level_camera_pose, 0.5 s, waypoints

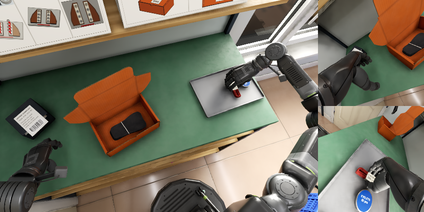R 376 782 433, -2 100 -1, -94 -3 -35, 23, tips 16 28 124, 21 66 125, 4 66 125, -13 64 122, -27 64 109. L -311 661 88, 10 99 4, 36 -1 -93, 73, tips 15 -3 124, 21 -91 126, 4 -91 125, -12 -91 122, -28 -93 108. Base. Camera 1652, 3 92 39, 100 -3 0
R594695358498600499406497465023t500500500i500500500m500500500r500500500l500500500 L422665272510599504536499407073t500500500i500500500m500500500r500500500l500500500 B500500500

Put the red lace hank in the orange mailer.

R594694358498600499406497465007t499511497i499493498m500496499r500498499l500499500 L422665272511599504536499407073i500500499r499500500
